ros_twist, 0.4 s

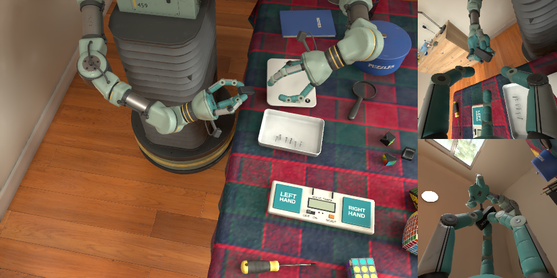R 398 340 214, -32 88 34, -94 -29 -16, 14, tips 0 -18 145, 8 4 143, -16 10 146. L 382 437 247, 22 -80 -56, -97 -14 -18, 54, tips 0 36 146, 30 -17 146, -30 -17 146. Camera 1065 408 1045, -51 -13 -85, -19 98 -4

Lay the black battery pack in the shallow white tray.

right_twist: {linear: {x: 0.001, y: -0.001, z: 0.000}, angular: {x: 0.00, y: 0.00, z: 0.00}}
right_gripper: {position: 0.000}
right_thumb: {thumb_x: 0.000, thumb_y: 0.000, thumb_z: 0.000}
right_index: {index_x: 0.000, index_y: 0.000, index_z: 0.000}
right_middle: {middle_x: 0.000, middle_y: 0.000, middle_z: 0.000}
left_twist: {linear: {x: 0.007, y: -0.084, z: -0.024}, angular: {x: -0.24, y: 0.01, z: 0.12}}
left_gripper: {position: 0.058}
left_thumb: {thumb_x: 0.000, thumb_y: 0.001, thumb_z: 0.002}
left_index: {index_x: 0.000, index_y: 0.000, index_z: 0.000}
left_middle: {middle_x: 0.000, middle_y: 0.000, middle_z: 0.000}
